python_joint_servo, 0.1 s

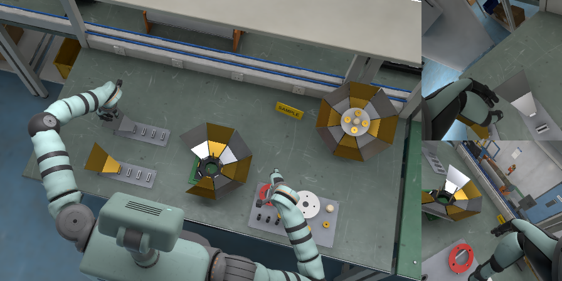R joints 7 54 -4 130 75 -94 52, 393 -294 202, 0 0 -100, 97 25 0, 81, tips 13 -10 103, 17 85 106, 3 88 105. L joints 95 62 -118 80 -102 79 -66, 518 363 180, 9 -34 -93, 22 -91 36, 15, tips 13 -26 104, 20 -53 105, 5 -53 105. Torso joints 336. Base. Camera -142 -235 1718, 39 12 -91, 27 -96 -1
right.servo_j([0.124, 0.944, -0.075, 2.276, 1.311, -1.647, 0.900])
right.gripper.move(0.081)
right.move_thumb(0.013, -0.010, 0.103)
right.move_index(0.017, 0.085, 0.106)
right.move_middle(0.003, 0.088, 0.105)
left.servo_j([1.661, 1.077, -2.057, 1.401, -1.783, 1.385, -1.153])
left.gripper.move(0.015)
left.move_thumb(0.013, -0.026, 0.104)
left.move_index(0.020, -0.053, 0.105)
left.move_middle(0.005, -0.053, 0.105)
torso.move(0.336)
base.move(0.000, 0.000, 0.000)

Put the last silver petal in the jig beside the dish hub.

right.move_thumb(0.012, -0.010, 0.103)
right.move_index(0.017, 0.088, 0.105)
left.servo_j([1.628, 1.048, -2.076, 1.229, -1.786, 1.357, -1.406])
